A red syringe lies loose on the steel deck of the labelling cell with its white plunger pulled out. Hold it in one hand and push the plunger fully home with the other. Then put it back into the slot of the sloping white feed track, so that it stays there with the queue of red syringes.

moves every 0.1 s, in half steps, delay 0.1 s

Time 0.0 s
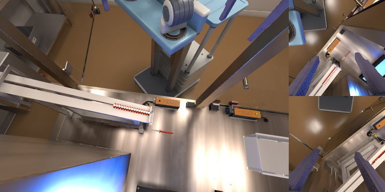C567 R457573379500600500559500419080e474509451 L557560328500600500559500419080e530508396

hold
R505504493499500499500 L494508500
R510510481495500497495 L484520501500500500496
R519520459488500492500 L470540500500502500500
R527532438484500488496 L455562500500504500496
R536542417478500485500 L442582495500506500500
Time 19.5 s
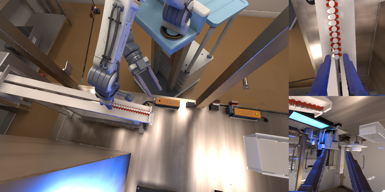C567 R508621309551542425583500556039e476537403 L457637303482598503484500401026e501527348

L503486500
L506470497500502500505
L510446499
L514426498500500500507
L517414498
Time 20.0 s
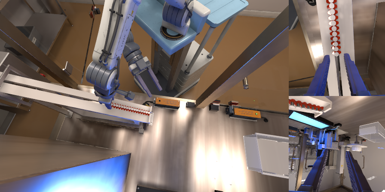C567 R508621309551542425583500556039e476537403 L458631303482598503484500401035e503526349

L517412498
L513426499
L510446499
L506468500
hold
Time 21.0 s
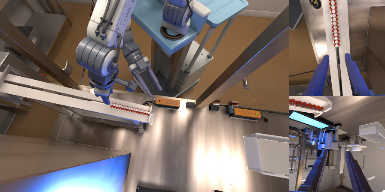C567 R508621309551542425583500556039e476537403 L461614302482598503484500401035e509519356

hold
hold
hold
hold
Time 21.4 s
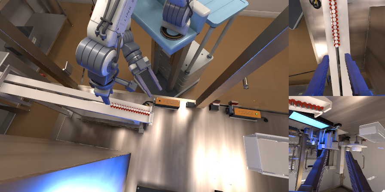C567 R508621309551542425583500556039e476537403 L461614302482598503484500401035e509519356

hold
hold
L500500500
done
